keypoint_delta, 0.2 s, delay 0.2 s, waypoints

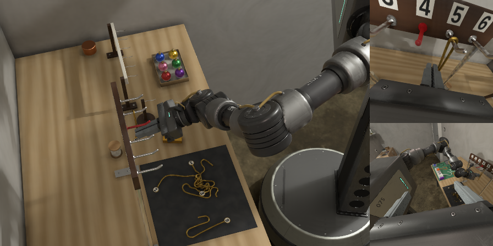R 211 786 1256, 9 42 -90, -99 -3 -11, 110. L -183 1137 865, -92 38 -14, -15 0 99, 3. Camera 1465, -4 78 62, 100 5 0

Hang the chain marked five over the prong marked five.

R500500500 L500499500498502519503502481
